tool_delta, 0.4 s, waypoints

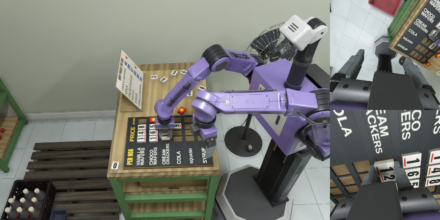R -54 1197 890, 0 100 0, -100 0 -2, 43. L 96 858 598, 0 100 0, -35 0 94, 94. Base. Camera 1262, -4 75 66, 100 5 0

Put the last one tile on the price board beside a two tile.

R499501505500500500490 L500499500 B500500500
